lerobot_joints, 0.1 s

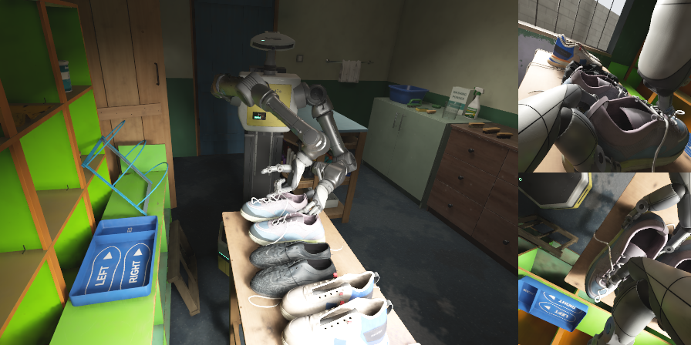R joints 107 4 -123 44 -70 90 137, 650 -31 370, 11 -96 -25, 3 26 -97, 60, tips 10 0 134, 16 104 135, 7 47 80, -11 43 71. L joints 18 29 -28 110 41 -44 63, 645 86 252, 6 -83 -55, -100 -6 -1, 66, tips 11 -6 134, 27 -88 136, 8 -89 135, -11 -92 132. Torso joints 685. Base. Camera 1611 -123 869, -90 6 -43, 4 100 5
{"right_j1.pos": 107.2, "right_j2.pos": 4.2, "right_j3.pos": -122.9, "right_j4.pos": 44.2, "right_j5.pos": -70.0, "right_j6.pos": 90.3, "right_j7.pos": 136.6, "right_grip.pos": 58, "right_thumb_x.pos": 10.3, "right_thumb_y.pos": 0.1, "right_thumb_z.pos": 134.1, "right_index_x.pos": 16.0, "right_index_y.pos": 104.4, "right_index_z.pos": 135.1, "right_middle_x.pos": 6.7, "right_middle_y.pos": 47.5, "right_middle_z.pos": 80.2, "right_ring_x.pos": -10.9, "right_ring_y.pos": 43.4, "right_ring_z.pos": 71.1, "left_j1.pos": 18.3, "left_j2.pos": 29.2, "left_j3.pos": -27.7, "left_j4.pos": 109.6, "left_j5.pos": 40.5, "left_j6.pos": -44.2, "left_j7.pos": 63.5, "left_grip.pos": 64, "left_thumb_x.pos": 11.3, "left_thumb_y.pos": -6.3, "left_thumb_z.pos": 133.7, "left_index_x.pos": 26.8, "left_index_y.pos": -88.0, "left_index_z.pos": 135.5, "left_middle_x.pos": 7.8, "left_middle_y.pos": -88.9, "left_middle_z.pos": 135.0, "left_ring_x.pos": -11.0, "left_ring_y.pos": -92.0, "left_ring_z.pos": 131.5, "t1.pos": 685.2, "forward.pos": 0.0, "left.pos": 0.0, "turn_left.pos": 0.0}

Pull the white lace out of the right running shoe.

{"right_j1.pos": 107.2, "right_j2.pos": 2.8, "right_j3.pos": -124.7, "right_j4.pos": 43.0, "right_j5.pos": -71.1, "right_j6.pos": 92.4, "right_j7.pos": 136.3, "right_grip.pos": 43, "right_thumb_x.pos": 10.4, "right_thumb_y.pos": 0.7, "right_thumb_z.pos": 134.0, "right_index_x.pos": 17.0, "right_index_y.pos": 96.7, "right_index_z.pos": 136.4, "right_middle_x.pos": 6.7, "right_middle_y.pos": 47.5, "right_middle_z.pos": 80.3, "right_ring_x.pos": -10.9, "right_ring_y.pos": 43.6, "right_ring_z.pos": 71.0, "left_j1.pos": 18.2, "left_j2.pos": 29.1, "left_j3.pos": -27.5, "left_j4.pos": 109.6, "left_j5.pos": 40.5, "left_j6.pos": -44.3, "left_j7.pos": 63.7, "left_grip.pos": 49, "left_thumb_x.pos": 14.3, "left_thumb_y.pos": -57.3, "left_thumb_z.pos": 121.7, "left_index_x.pos": 23.2, "left_index_y.pos": -58.7, "left_index_z.pos": 129.2, "left_middle_x.pos": 6.0, "left_middle_y.pos": -70.7, "left_middle_z.pos": 131.5, "left_ring_x.pos": -11.0, "left_ring_y.pos": -86.4, "left_ring_z.pos": 131.3, "t1.pos": 685.3, "forward.pos": 0.0, "left.pos": 0.1, "turn_left.pos": 0.0}
